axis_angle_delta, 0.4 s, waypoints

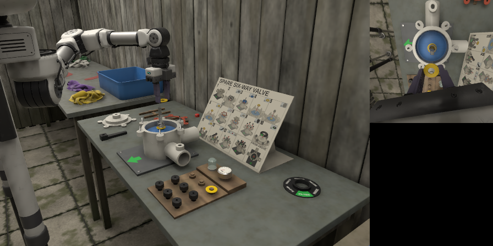R 646 -47 1011, 0 0 -100, 99 11 0, 36. Base. Camera 50 -892 1310, 60 72 -37, 76 -65 -3

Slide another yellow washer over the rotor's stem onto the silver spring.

position: 1.1 5.8 -1.8; rotation: 0.93 0.34 0.18 0.2; gripper: 2.6
base: 0.0 0.0 0.0
